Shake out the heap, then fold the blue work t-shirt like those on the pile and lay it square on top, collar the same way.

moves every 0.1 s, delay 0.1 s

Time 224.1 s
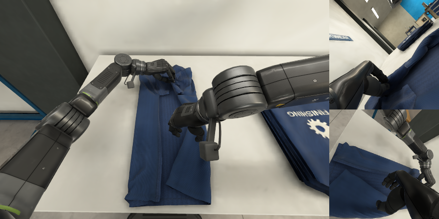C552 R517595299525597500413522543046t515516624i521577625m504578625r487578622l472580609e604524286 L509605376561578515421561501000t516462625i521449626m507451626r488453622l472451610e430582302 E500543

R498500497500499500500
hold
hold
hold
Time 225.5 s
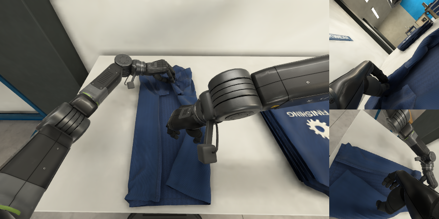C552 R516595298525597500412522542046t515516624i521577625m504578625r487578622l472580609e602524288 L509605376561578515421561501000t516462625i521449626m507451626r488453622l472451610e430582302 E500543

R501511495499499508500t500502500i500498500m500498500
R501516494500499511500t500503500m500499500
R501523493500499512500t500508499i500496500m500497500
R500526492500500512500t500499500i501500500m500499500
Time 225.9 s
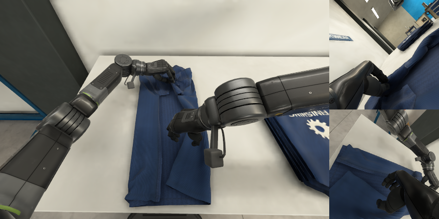C552 R516600297515599500410514541042t515520624i521575625m504577625r487576622l472578609e607530286 L509605376561578515421561501000t516462625i521449626m507451626r488453622l472451610e430582302 E500543

R500525492500500509500i500501500m500499500
R499521494500500506500
R499515496
R499510498
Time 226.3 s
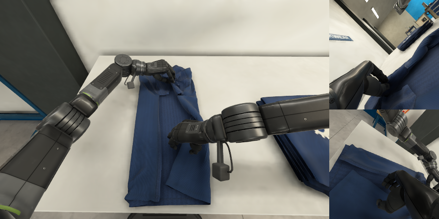C552 R516608295503600500409503541040t515520624i521575625m504575625r487576622l472577609e613541283 L509605376561578515421561501000t516462625i521449626m507451626r488453622l472451610e430582302 E500543

R500505499
hold
hold
hold
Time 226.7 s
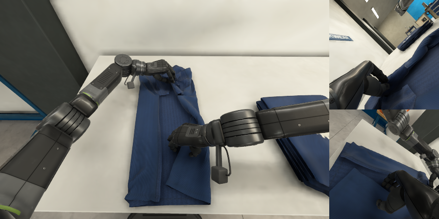C552 R516612294502600500409502541041t515519624i521575625m504575625r487576622l472577609e613544284 L509605376561578515421561501000t516462625i521449626m507451626r488453622l472451610e430582302 E500543

Rt500504500i500496500m500495500r500495500l500494500
hold
Rt500504500i500496500m500495500r500495500l500494500
Rt500504500i500496500m500495500r500495500l500495500
Ri500496500m500495500r500495500l500495500
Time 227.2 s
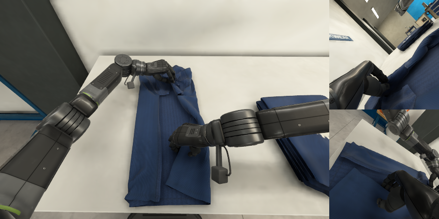C552 R516612294502600500409502541033t515523624i521571625m504570625r487570622l472571609e613544284 L509605376561578515421561501000t516462625i521449626m507451626r488453622l472451610e430582302 E500543

R499499499t500504500i500496500m500495500r500495500l500495500
Rt500504500i500496500m500495500r500495500l500495500
Rt500504500i500496500m500495500r500495500l501495500
Rt500504500i500496500m500495500r500495500l501495500
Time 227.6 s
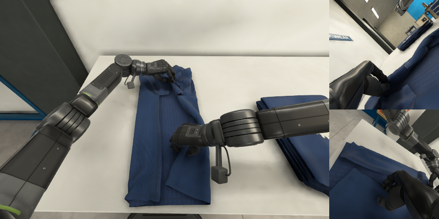C552 R516612294502600500409502541022t515527624i521566625m504563625r487563622l472564609e613544284 L509605376561578515421561501000t516462625i521449626m507451626r488453622l472451610e430582302 E500543

Rt500504500i500496500m500495500r500495500l500495500
Rt500504500i500496500m500495500r500494500l500495500
Rt500505500i500495500m500495500r500494500l500495500
Rt500505500i500495500m500495500r500494500l500495500
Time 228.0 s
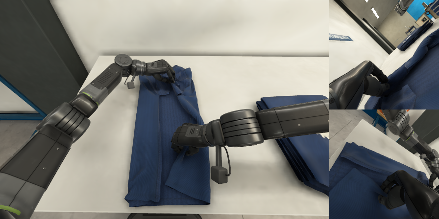C552 R516612294502600500409502541012t515532624i521561625m504557625r487556622l472558609e613544284 L509605376561578515421561501000t516462625i521449626m507451626r488453622l472451610e430582302 E500543

Rt500505500i500495500m500495500r500494500l500495500
Rt500505500i500495500m500495500r500494500l500495500
Rt500506500i500494500m500495500r500495500l500495500
Rt500506500i500494500m500495500
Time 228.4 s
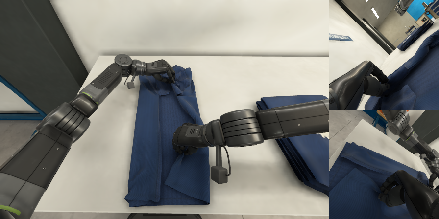C552 R516612294502600500409502541002t515536625i521555626m504551626r487549622l472551609e613544284 L509605376561578515421561501000t516462625i521449626m507451626r488453622l472451610e430582302 E500543

Rt500507499i500493498
Rt500508499i500493498
Rt501516495i499492497m500494497
Rt502527489i498486494m501491494
Rt503535483i498481491m501488493
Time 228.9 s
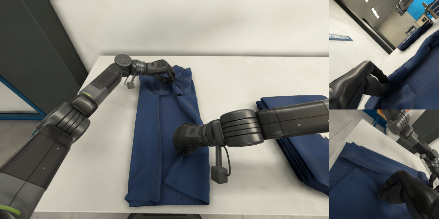C552 R516612294502600500409502541000t516538626i521552626m504550627r487547622l472549609e613544284 L509605376561578515421561501000t516462625i521449626m507451626r488453622l472451610e430582302 E500543

hold
hold
hold
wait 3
R499496499
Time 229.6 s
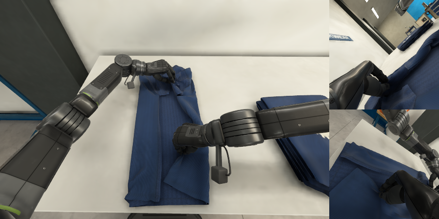C552 R516612294502600500409502541000t515541625i521552626m502548626r487547622l472549609e613544284 L509605376561578515421561501000t516462625i521449626m507451626r488453622l472451610e430582302 E500543

R499493498e499493500
R499488497e500489499
R500484496500499501500
R499483494500497501500
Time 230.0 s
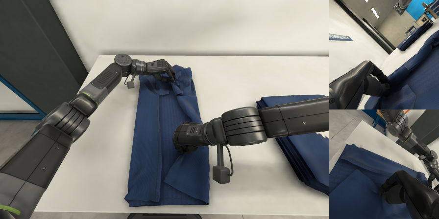C552 R516609293502600500409502541000t515541625i521552626m502548626r487547622l472549609e613541283 L509604376561578515421561501000t516462625i521449626m507451626r488453622l472451610e430582302 E500543

R498485492500494502500
R495490489500491502500
R494494488500489503500
R493499486500487503500
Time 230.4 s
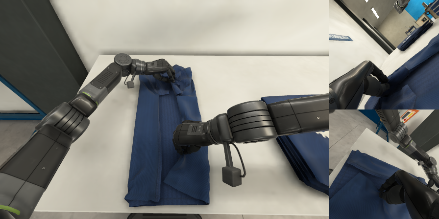C552 R515604290499600500405499532000t515541625i521552626m502548626r487547622l472549609e614538281 L509604376561578515421561501000t516462625i521449626m507451626r488453622l472451610e430582302 E500543

R493503486500487504500
R493508488500489504500
R493510490500491504500
R495509493501494503500
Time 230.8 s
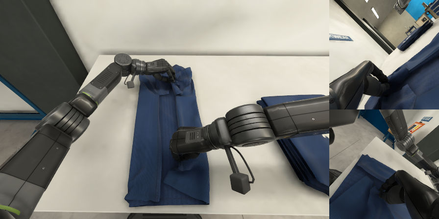C552 R512606286494600500402495517000t515541625i521552626m502548626r487547622l472549609e614540282 L509604376561578515421561501000t516462625i521449626m507451626r488453622l472451610e430582302 E500543

R496507495501496503500
hold
hold
R499499499
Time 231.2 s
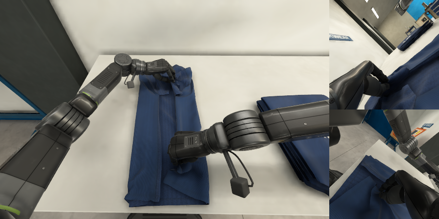C552 R510609284491600500401491512000t515541625i521552626m502548626r487547622l472549609e614543282 L509604376561578515421561501000t516462625i521449626m507451626r488453622l472451610e430582302 E500543

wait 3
L498501499
L497503500
L497504500
L497503500
L498502499
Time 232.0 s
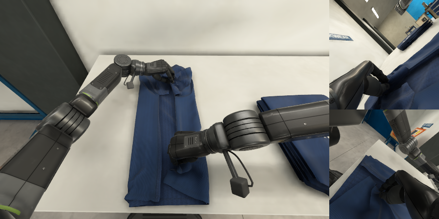C552 R510609284491600500401491512000t515541625i521552626m502548626r487547622l472549609e614543282 L508605376561578515421561501000t516462625i521449626m507451626r488453622l472451610e430582302 E500543

hold
hold
hold
Rt503528487i498484493m503494496r500502500l500502500 Lt503472487i498516493m498508495r500498500l500498500
Rt501511494i499497498m502503498r500507500l499508501 Lt501489495i499501498m498496498r500493500l498491501
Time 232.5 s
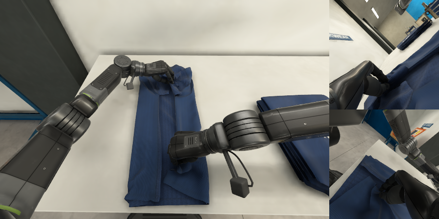C552 R510609284491600500401491512000t515541625i521552626m502548626r487547622l472549609e614543282 L508606376561578515421561501000t516462625i521449626m507451626r488453622l472451610e430582302 E500543

Rt500491499i500511499m501515500r500517500l499518501 Lt499510500i500486501m498479502r499481502l499479501
Rt500483500i501515499m500517500r500518501l500520500 Lt499518500i499480500m500478500r500480501l500481500
Rt500481501i501515499m500514500r501511500l501513499 Lt500520500i500481499m500483499
Rt500490500i500508500m500509500r500507499l501506499 Lt500510500i500490499r501492499l502493499
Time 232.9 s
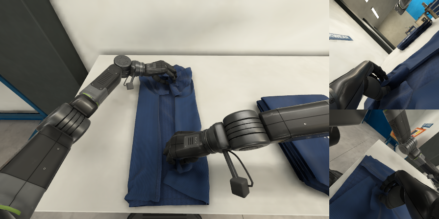C552 R510609284491600500401491512019t515530624i521565625m504563625r487564623l471568610e614543282 L508606376561578515421561501026t515473624i521433626m504431626r487433623l471431610e430582302 E500543

Ri500502500m500504500r500504499 Lm500498500r500495499l501495499
Rt500501500
hold
hold
hold
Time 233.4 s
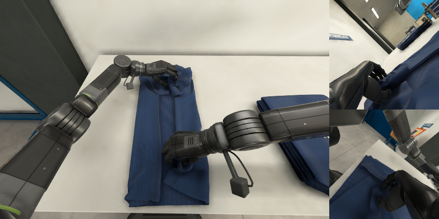C552 R510609284491600500401491512030t515525624i521569625m504569625r487569621l472571609e614543282 L508606376561578515421561501037t515479624i521427625m504427625r487427622l472425609e430582302 E500543

hold
R500494500500501498500t500494500i500506500m500506500r500506500l500506500 L495495499t500502500i500498500m500498500r500497500l500497500
R500488501500503496500e494485503 L490491498
R500479504500505494500r500505500 L481484498500499500500m500498500r500498500
R501474507500508493500 L476480497499498501500t500502500i500498500m500498500r500498500l500498500
R504470513500511493500t500494500i500506500m500506500r500506500l500506500 L471476497497495502500t500506500i500494500m500494500r500495500l500495500
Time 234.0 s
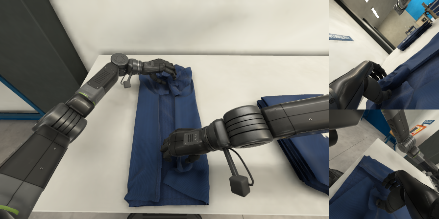C552 R511604285496600500401496515040t515519624i521575625m504575625r487575622l472577609e612538283 L504603376560578515421561501041t515481624i521425625m504425626r487424622l472422609e426582301 E500543

R508470518500514493500i500505500 L471476496495493504500i500495500
R512474525500516496500m500504500 L473478497493490505500e469483493
R515478529500517498500 L476479498491487506500e470480493
R517481531500517500500 L478481498490486507500
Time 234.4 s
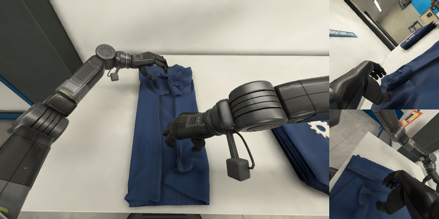C552 R514594292504600500405504532051t515514624i521580625m504580625r487581622l472582609e613529281 L494595375555582515418557490051t515486624i521420625m504420626r487420622l472418609e415578299 E500543

R518482532500517501500 L479483498490485508500
R518482533501517502500 L479483498490485508500
R519483532501518501500e507496489 L479482498490485508500
R518483531501518501500e505495491 L479482498490485508500
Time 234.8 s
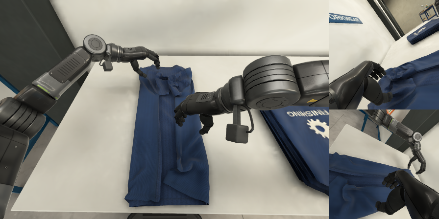C552 R521587305502600499415502553052t515514624i521580625m504580625r487581622l472583609e617529275 L484589375543589514418546466052t515487624i521420625m504419626r487419622l472418609e405570297 E500543

R518483532501517501500t500498500i500502500m500502500r500502500l500502500e502493493 L479483498490485508500t500502500i500498500m500498500r500498500l500498500
R519485536501517501500t500494500i500506500m500505500r500505500l500506500 L477485498490485507500t500505500i500494500m500495500r500495500l500495500
R520487539501516501500 L476486499492485507500i500495500r500495500
R521490542501515501500l501502500 L475489499494485507500
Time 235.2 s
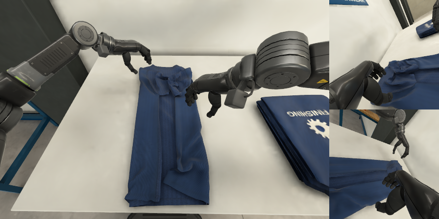C552 R528581318501600500430501572056t515511624i521582625m504583625r487583622l472586609e619527272 L476584375532594509423531445056t515489624i521418625m504417626r487417622l472415609e399560295 E500543

R523492545502514500500t500499500 L474490499495484507500l500499500
R524494548502513500500 L473492498496484507500e488481492
R524496549502513500500 L472493498497485506500e488482491
R524497551502513501500 L471493499497485506500
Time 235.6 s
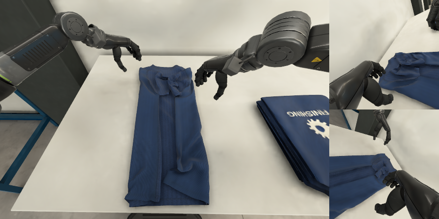C552 R537578336500600501445499584063t515508624i521586625m504585625r487586622l473588609e618528273 L465580374521598508434520427062t515492624i521415625m504415626r487414622l472412609e394553292 E500543

R524497551502513500500e489500513 L471493499497485506500
R524496550502513500500e488498513 L472494499497485507500
R524496549502513500500e486499515 L472494499497485507500
R522496545502511501500e485500516 L475494499498486506500
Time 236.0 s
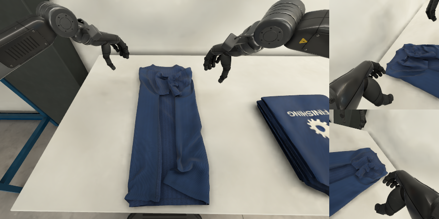C552 R546577353499600502459498591062t515508624i521586625m504585625r487586622l473588609e614527278 L455578374513599507447513416062t515492624i521415625m504415626r487414622l472412609e390547289 E500543

R519498538502509500500 L479495499498488505500
R513497527502507500500 L485496499498492504500
R509497518502505500500 L490496499499495503500
R504498508501503500500 L495498498
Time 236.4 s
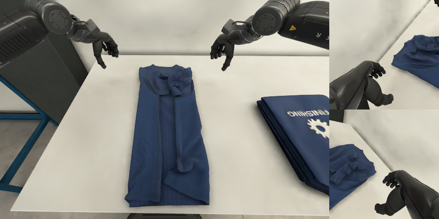C552 R555576371499600504473496596062t515508624i521586625m504585625r487586622l473588609e610528283 L445576374503600505463506407062t515492624i521415625m504415626r487414622l472412609e388544287 E500543

L498499498500499501500
hold
hold
hold
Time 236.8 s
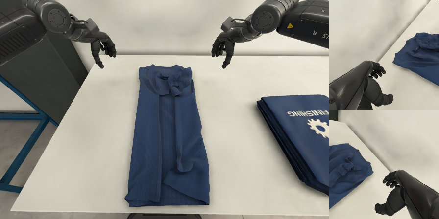C552 R556576374499600505476495597062t515508624i521586625m504585625r487586622l473588609e609528284 L443576374502600505465505406062t515492624i521415625m504415626r487414622l472412609e388543287 E500543

hold
hold
L502499499
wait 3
B501500500
B508500499
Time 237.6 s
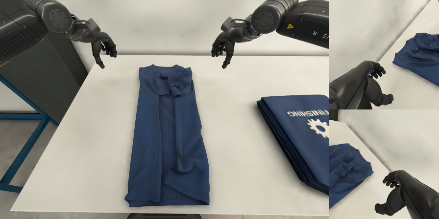C552 R556576374499600505476495597062t515508624i521586625m504585625r487586622l473588609e609528284 L444576374502600505465505406062t515492624i521415625m504415626r487414622l472412609e388543287 E500543

B520500498
L500500502 B528499498
B527499498
B517499499
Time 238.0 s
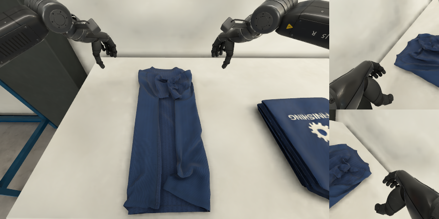C551 R556576374499600505476495597062t515508624i521586625m504585625r487586622l473588609e609528285 L444576375502600505465506406062t515492624i521415625m504415626r487414622l472412609e389544288 E500543

hold
hold
hold
hold
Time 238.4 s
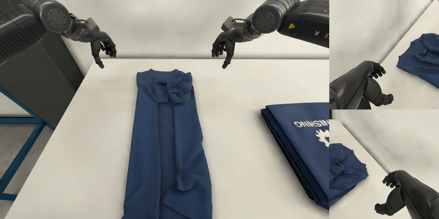C552 R556576373499600505476495597062t515508624i521586625m504585625r487586622l473588609e609527282 L444576373502600505465505406062t515492624i521415625m504415626r487414622l472412609e388543286 E500543

hold
hold
hold
hold
